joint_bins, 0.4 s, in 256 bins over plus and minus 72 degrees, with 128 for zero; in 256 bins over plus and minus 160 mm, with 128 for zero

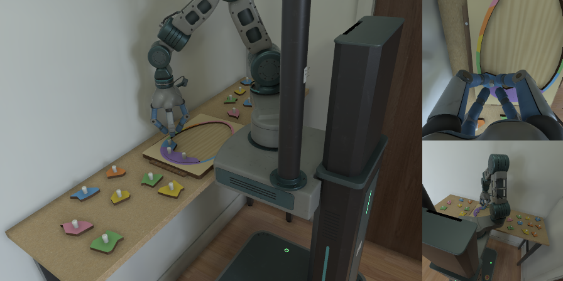R joints 54 -90 15 122 0 42 -99, 419 60 873, 0 0 -100, -72 70 0, 24, tips 0 -21 157, 22 0 157, 0 22 158, -21 0 157. Torso joints 566. Base. Camera -339 800 1454, 53 -67 -52, -81 -58 -8

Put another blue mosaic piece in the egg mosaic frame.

145 136 116 140 128 128 143 38 128 128 128 128 128 128 128 128 128 128 128 128 128 128 128 128
